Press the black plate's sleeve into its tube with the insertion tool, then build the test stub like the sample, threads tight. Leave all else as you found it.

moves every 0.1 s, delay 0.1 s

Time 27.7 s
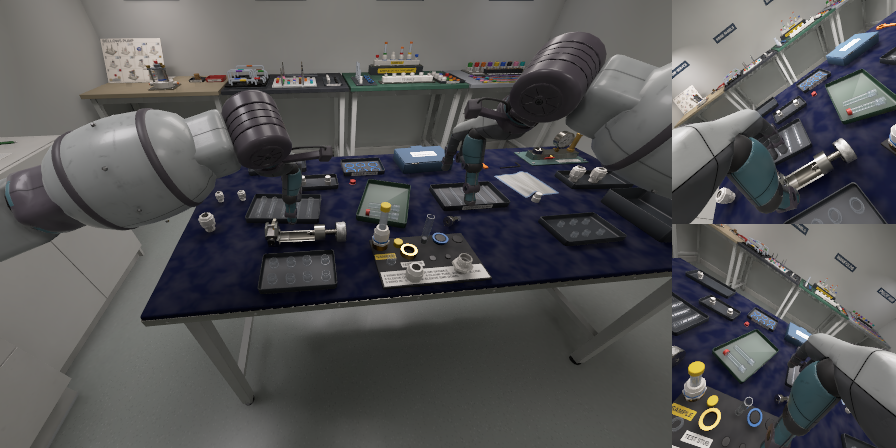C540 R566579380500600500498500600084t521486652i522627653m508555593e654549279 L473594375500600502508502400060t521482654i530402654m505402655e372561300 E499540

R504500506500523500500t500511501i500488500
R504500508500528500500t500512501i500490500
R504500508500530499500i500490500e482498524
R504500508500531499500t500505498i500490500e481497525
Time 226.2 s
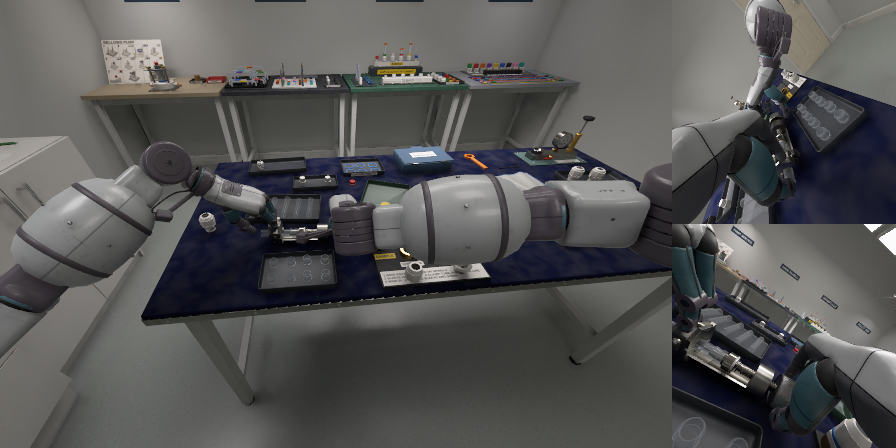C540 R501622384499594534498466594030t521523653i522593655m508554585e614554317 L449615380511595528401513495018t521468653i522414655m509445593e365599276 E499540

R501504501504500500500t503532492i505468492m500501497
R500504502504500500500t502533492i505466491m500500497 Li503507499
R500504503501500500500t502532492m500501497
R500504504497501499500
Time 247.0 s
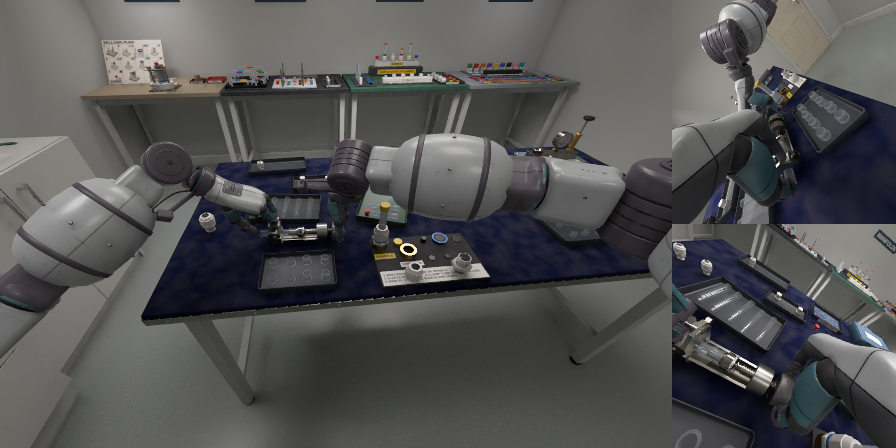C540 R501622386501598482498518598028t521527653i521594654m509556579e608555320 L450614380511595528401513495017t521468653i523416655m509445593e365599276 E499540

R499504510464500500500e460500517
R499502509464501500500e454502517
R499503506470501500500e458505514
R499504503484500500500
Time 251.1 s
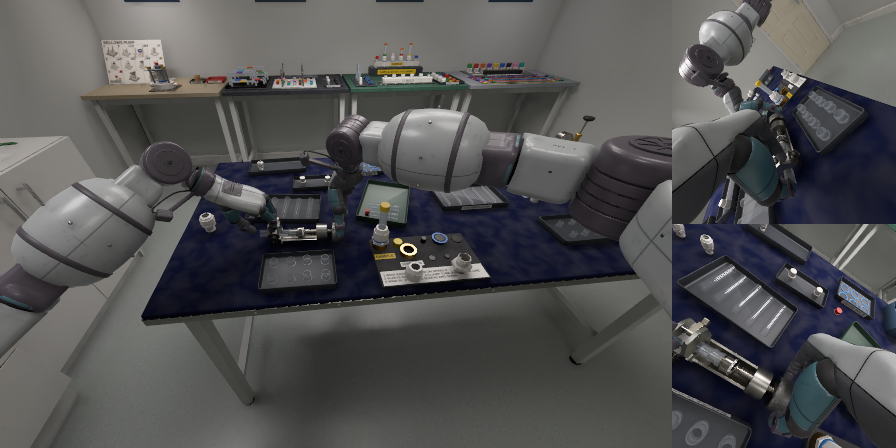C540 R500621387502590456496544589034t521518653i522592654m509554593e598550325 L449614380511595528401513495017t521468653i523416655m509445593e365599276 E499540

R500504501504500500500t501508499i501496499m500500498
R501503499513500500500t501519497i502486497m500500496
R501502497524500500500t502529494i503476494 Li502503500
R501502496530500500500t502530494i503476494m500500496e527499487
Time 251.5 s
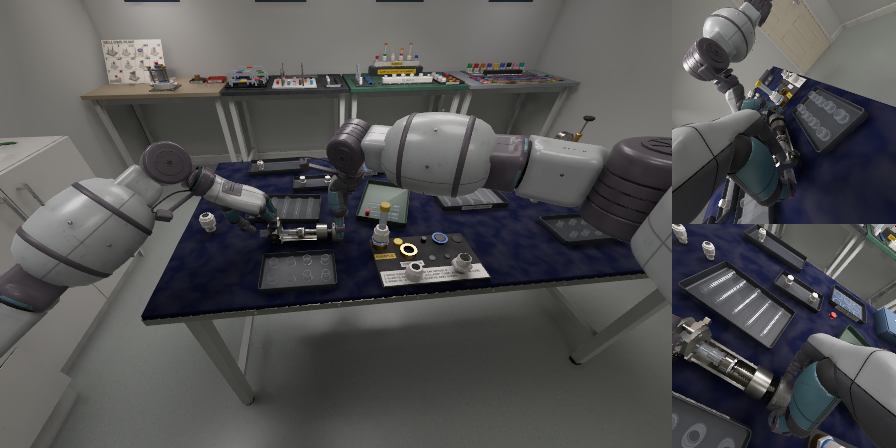C540 R501621387501595468496532595031t522520653i522589654m509554590e601550324 L449614380511595528401513495017t521468653i523416655m509445593e366599276 E499540

R501504495532500501500t502532493i504474493m500500496e525503487
R500505495533500501500m500500496e521511488
R500506495533500501500m500500496e517520489
R500508496532500501500t502531494i504475494m500500496e511525491 Li502504500
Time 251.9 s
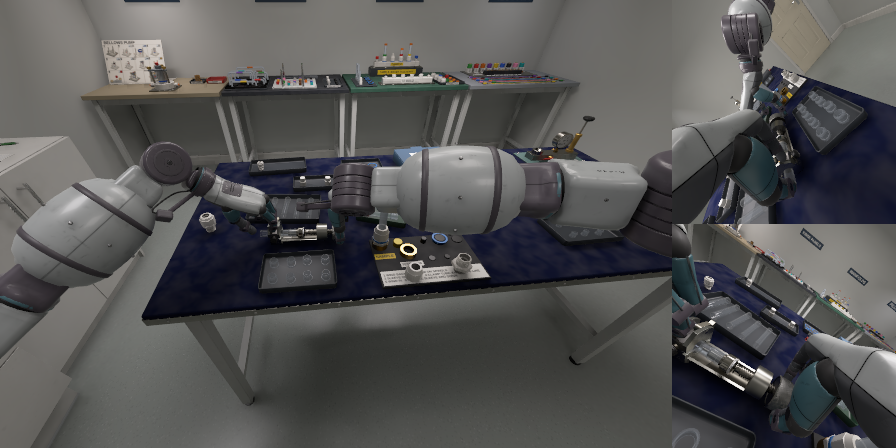C540 R501621386500599516496484599030t521521653i522589654m509554585e611551319 L449615380511595528401513495017t521468653i523415655m509445593e366599276 E499540

R500508496529500501500e506526493
R500508498519500501500t502529494i503476494m500500496e504519495
Rt502526495i503477495
R500507504502500500500t502523495i503478495m500501497
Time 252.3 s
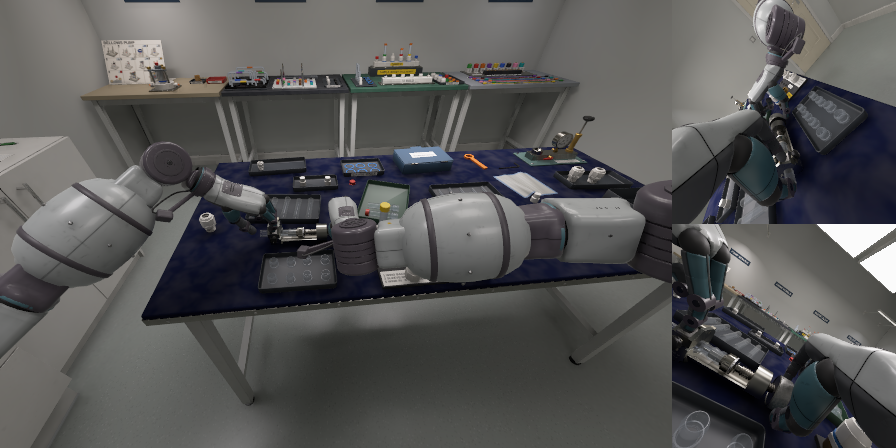C540 R500621385498588547496453588029t521523653i522590654m509554581e615560316 L449615380511595528401513495017t521468653i523416655m509445593e365599276 E499540

Rt502521496i503480496m500502498
Rt501517497i502484497m500501499
R500507504503500500500t501506499i501494499m500499501
R500507503505500500500t500499500i499500500
R500507504503500500500i500501500
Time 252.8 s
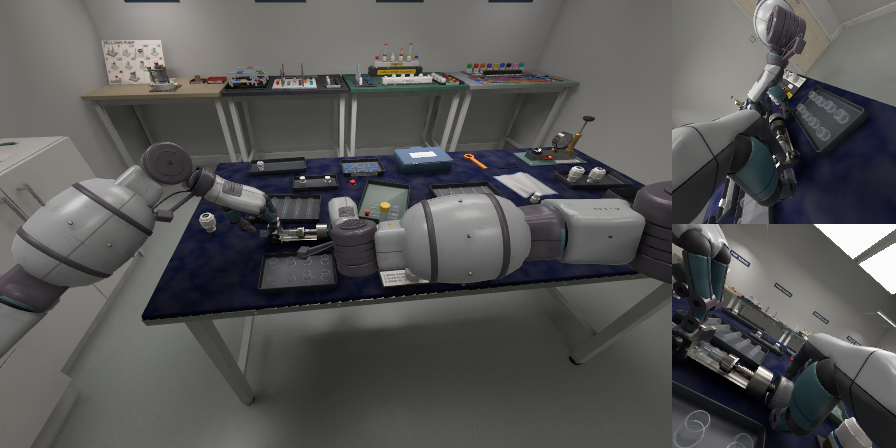C540 R500621385498588548496452588031t521522653i522591655m509555579e615560316 L449615380511595528401513495017t521468653i523416655m509445593e366599276 E499540

R500508505498500500500t500499500
R501508508486500499500i500501500
R501507510475500499500t500497501i500502500e495478506
R500504510470500499500t499495501i500502500e490473509
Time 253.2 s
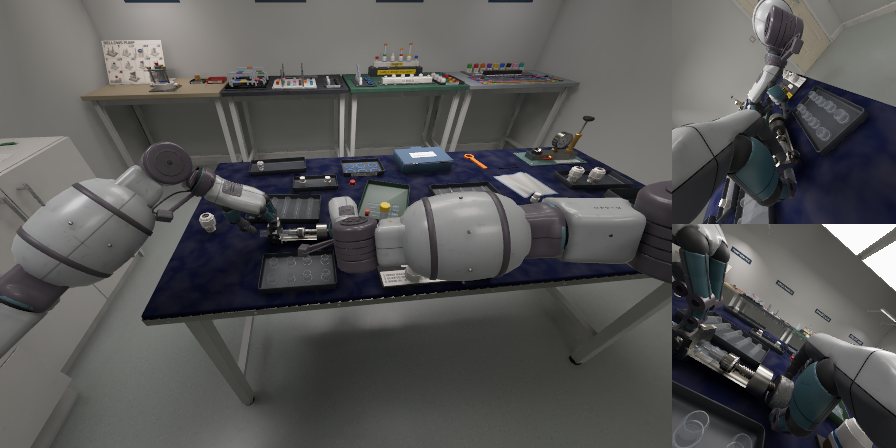C540 R501622385498591541496459591031t522522652i522593655m509554580e615559316 L449615380511595528401513495017t521468653i523416655m509445593e365599276 E499540

R499502509468500499500t499495501e487476510
R498500509467500499500t500499500m500500503e483482511
R499501509467500499500t500501500m500500507e478488512
R498502509468500500500t500502500i500501500m500499509e474494513
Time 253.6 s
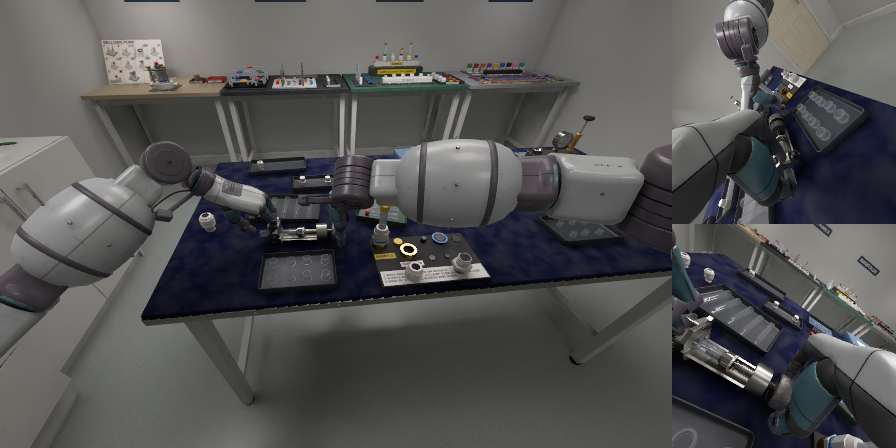C540 R501622386501600495496505600037t521517653i522595655m509554580e609549320 L449614380511595528401513495017t521468653i523416655m509445593e365599276 E499540

R498503508471501500500t500502500m500500508
R498503506481500500500m500500506
hold
Ri500501500
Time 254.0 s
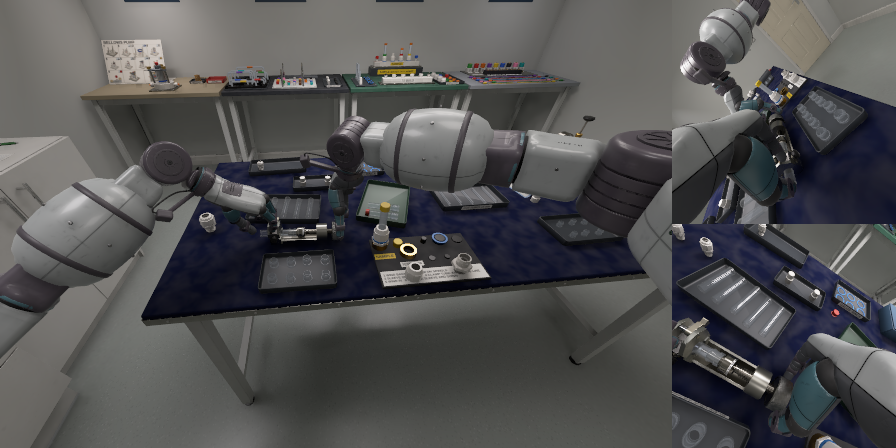C540 R501621387502591457496543590035t521519653i521595654m509554591e599548325 L449615380511595528401513495017t521468653i523416655m509445593e366599276 E499540

hold
Rt500502500i500499500m499501501
R500506501498500499500t500505500i500496500
Rt500505500
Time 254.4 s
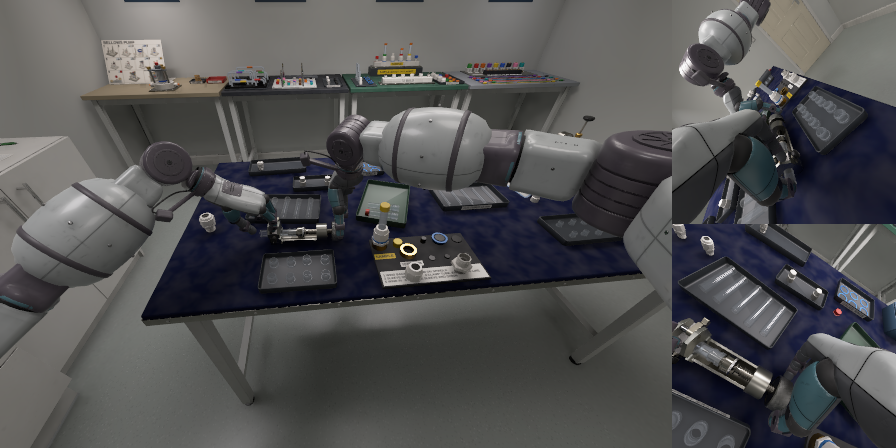C540 R500621387501590457495543590035t521519653i521595654m509554592e598548325 L449615380511595528401513495017t521468653i523416655m509445593e365599276 E499540

R500506501500500500500t500499500i501496501
R500505501503500500500t501509499i501492499m500500499
R500504499513501500500t501521496i502482496m501499496
R500503496524501500500t502531493i504474493 Li502503500
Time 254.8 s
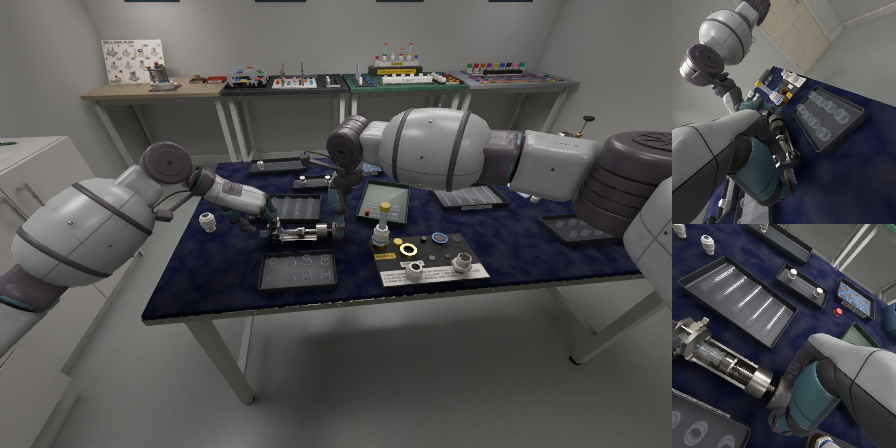C540 R500622387502590457495543590032t522520653i522591655m508554593e599548325 L449615380511595528401513495017t521468653i523416655m509445593e365599276 E499540

R501502494530500500500m500500496e528497487
R501503494532500501500t503532493i504474494m500500496e525503487
R500505495533500501500t502530493m500500496e522510488
R500506495533499501500t502528494i503476494m500500496e515520490
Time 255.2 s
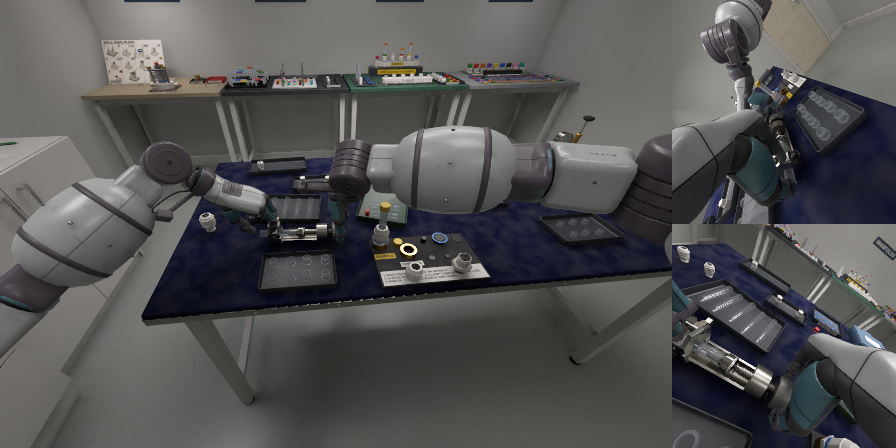C540 R501621386501600491496509599029t522522653i523590654m509554588e609548320 L449615380511595528401513495017t521468653i523415655m509445593e366599276 E499540

R500507495532499501500t502526495i503478495m500500496e512525491
R500508496530500502500t501524496i502480496m500500496e506527493
R499507498519500501500t501522496i502481496m500500496
R499506500t501521496i502482496m500501497
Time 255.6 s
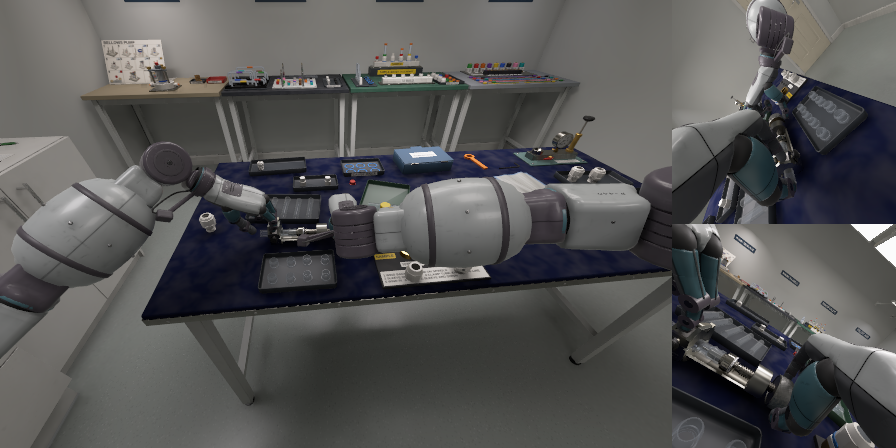C540 R501621385498591542496458590029t522522653i522590654m509554582e614557317 L449615380511595528401513495017t521468653i523415655m509445593e366599276 E499540

R499507503502500500500t501519497i502482497
Rt501517497i502484497m500502499 Li502504501
Rt501516497
R500507503502500500500t501513498i502488498
R500506503504500500500t500505499i500495499m500499500
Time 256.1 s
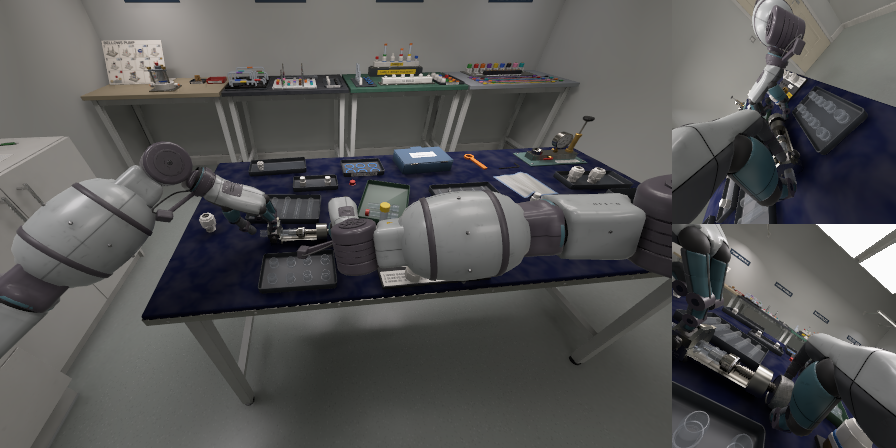C540 R501621385498588547496453588030t521523653i522592655m509556579e614558317 L449615380511595528401513495017t521468653i523416655m509445593e365599276 E499540

R500506502505500500500t500500501i499500500
R500507503502500500500t500499500i500501500 Li502503500
R500507504498500500500
R500507507487500500500t500498500i500501500e499489502
